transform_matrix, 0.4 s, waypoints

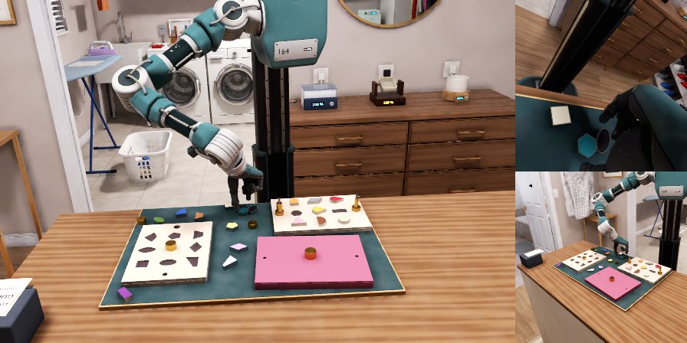R 308 -218 931, 0 0 -100, -75 66 0, 36, tips 15 12 125, 15 82 126, 6 44 75, -10 40 66, -21 39 60. Base. Camera 1405 -462 1495, -89 24 -39, 27 96 -4
matrix: -0.657 -0.754 -0.004 0.308 -0.754 0.657 -0.002 -0.218 0.004 0.002 -1.000 0.931; gripper: 0.036; thumb: 0.015 0.012 0.125; index: 0.015 0.082 0.126; middle: 0.006 0.044 0.075; ring: -0.010 0.040 0.066; little: -0.021 0.039 0.060
base: 0.000 0.000 0.000

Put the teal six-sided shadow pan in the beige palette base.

matrix: -0.664 -0.747 -0.005 0.309 -0.747 0.664 -0.001 -0.219 0.004 0.003 -1.000 0.919; gripper: 0.027; thumb: 0.015 0.019 0.125; index: 0.015 0.077 0.126
